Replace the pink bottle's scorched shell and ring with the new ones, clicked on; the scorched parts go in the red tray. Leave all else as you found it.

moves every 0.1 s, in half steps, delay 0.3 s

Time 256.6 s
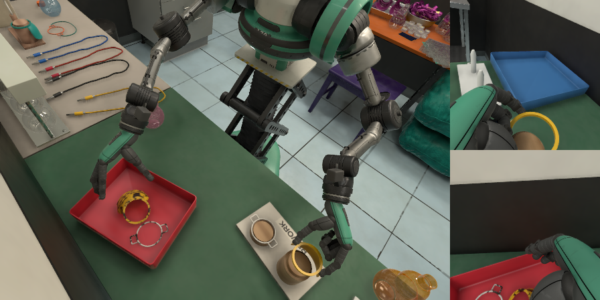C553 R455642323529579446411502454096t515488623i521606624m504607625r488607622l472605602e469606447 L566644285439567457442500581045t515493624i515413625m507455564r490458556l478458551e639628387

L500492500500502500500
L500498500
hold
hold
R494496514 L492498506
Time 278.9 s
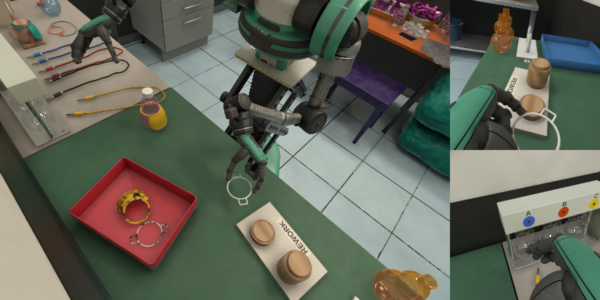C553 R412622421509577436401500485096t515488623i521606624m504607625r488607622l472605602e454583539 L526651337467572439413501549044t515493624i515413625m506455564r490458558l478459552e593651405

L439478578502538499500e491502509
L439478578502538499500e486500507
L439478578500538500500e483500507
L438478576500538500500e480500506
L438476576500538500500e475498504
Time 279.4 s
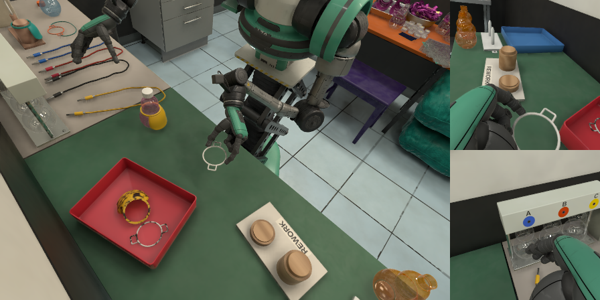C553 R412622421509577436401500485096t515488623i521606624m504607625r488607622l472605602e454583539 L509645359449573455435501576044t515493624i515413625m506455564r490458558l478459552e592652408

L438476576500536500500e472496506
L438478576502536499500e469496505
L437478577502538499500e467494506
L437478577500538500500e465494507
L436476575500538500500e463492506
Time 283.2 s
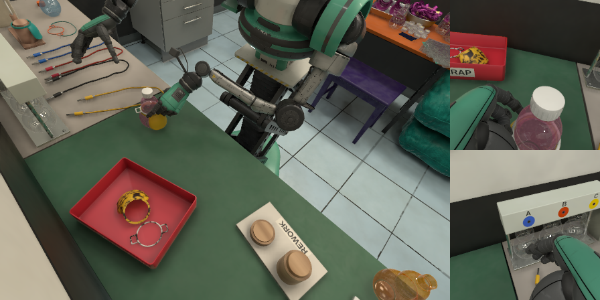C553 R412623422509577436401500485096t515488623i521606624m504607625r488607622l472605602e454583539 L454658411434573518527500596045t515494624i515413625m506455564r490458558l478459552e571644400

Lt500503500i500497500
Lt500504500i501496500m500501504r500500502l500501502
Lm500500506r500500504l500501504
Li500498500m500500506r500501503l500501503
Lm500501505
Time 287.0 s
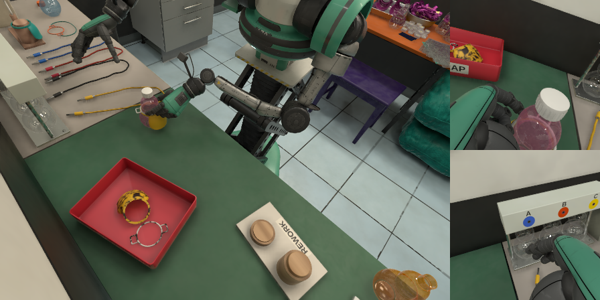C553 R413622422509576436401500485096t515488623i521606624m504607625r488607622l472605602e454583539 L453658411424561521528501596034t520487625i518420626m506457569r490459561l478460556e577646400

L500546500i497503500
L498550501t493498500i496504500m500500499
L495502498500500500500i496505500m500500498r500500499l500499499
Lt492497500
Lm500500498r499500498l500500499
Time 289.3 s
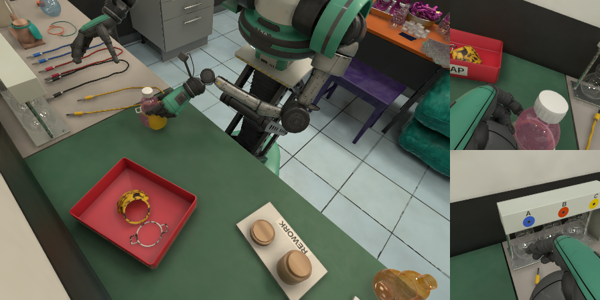C553 R412622422509576436401500485096t515488623i521606624m504607625r488607622l472605602e454583539 L453657411423560521528502596035t517488625i515420625m506457572r490459563l478461558e577647400

Lt499513500i500489500m500500502r500500502l500500501
L502498499t498519499i500485500m500500503
L506494499t498518498r500500502l501500502
L513488495t499505499
L521476493t500497500e512498484
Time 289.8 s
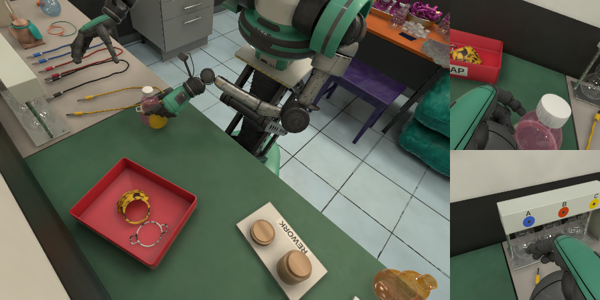C553 R412623421509576436401500485096t515488623i521606624m504607625r488607622l472605602e454583539 L453657411423560521528502596047t517496625i515412626m506457572r490460564l478461558e577647400

L530466493t500495501e517496482
L540452490e524498481
L550440487e527498479
L550440487e525496478
L541448487
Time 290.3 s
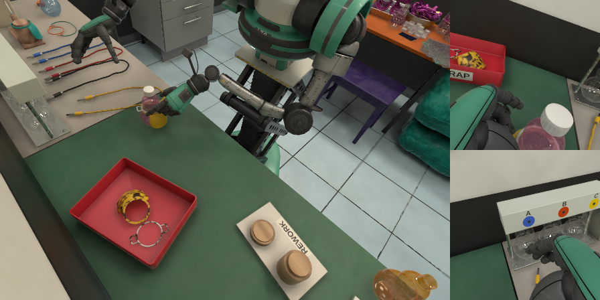C553 R412623421509576436401500485096t515488623i521606624m504607625r488607622l472605602e454583539 L457652410423560521528502596063t515507624i515401625m506457574r490460566l479461560e580646398

L528464492
L518478495
hold
L502496499
L500500500
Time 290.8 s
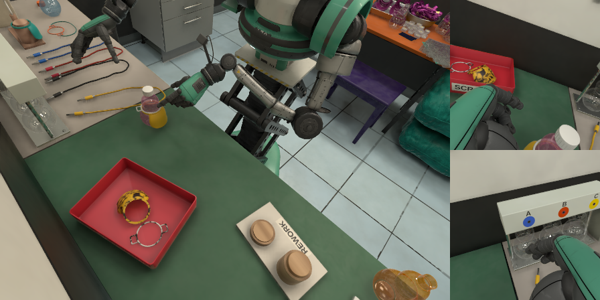C553 R412623421509576436401500485096t515488623i521606624m504607625r488607622l472605602e454583539 L468638407423560521528502596062t515506624i515401625m506457574r490460566l479461560e586646393

hold
hold
hold
hold
hold
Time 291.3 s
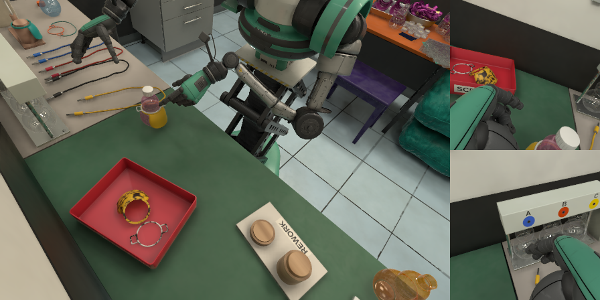C553 R412623421509577436401500485096t515488623i521606624m504607625r488607622l472605602e454583539 L469637406423560521528502596062t515506624i515401625m506457574r490460566l479461560e586646393

hold
hold
hold
hold
hold
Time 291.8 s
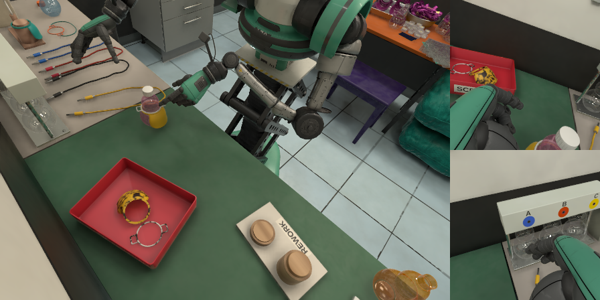C553 R412623421509577436401500485096t515488623i521606624m504607625r488607622l472605602e454583539 L469637406423560521528502596062t515506624i515401625m506457574r490460566l479461560e586646393

done
